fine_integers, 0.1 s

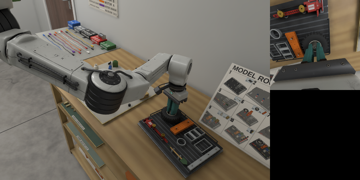R 823 -321 72, 0 0 -100, 15 99 0, 15. Base. Camera 270 -661 649, 55 58 -60, 74 -67 3
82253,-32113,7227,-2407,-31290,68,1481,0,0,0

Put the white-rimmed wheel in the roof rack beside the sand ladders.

82270,-32120,6787,-2405,-31294,69,738,2,-6,-2
